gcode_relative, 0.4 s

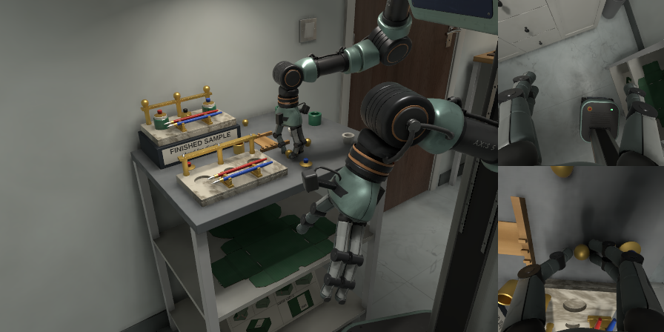R 318 -366 21, 0 0 -100, -52 85 0, 24, tips 0 -21 145, 12 20 147, -12 20 146. L 431 241 142, 42 0 -91, 0 -100 0, 126, tips 0 75 145, 12 -74 147, -12 -74 147. Base. Camera 584 670 534, -12 -88 -46, -98 17 -6

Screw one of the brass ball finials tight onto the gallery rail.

T1 G91 G1 X0.5 Y0.4 Z-0.2 A0.0 B0.0 C0.0 S14.6
T1 M100 (index) 0.0 -3.5 0.0
T1 M100 (middle) 0.0 -2.2 0.1
